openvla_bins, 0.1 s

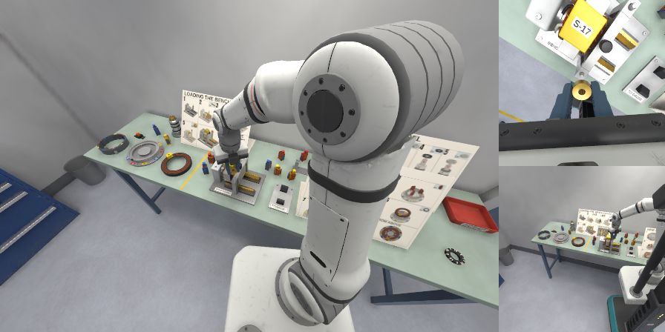R -63 15 645, 0 65 76, 95 -24 21, 25. Base. Head 4 49. Camera 684, 0 -65 -76

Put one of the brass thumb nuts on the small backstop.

128 132 133 128 128 128 0 128 128 128 128 128
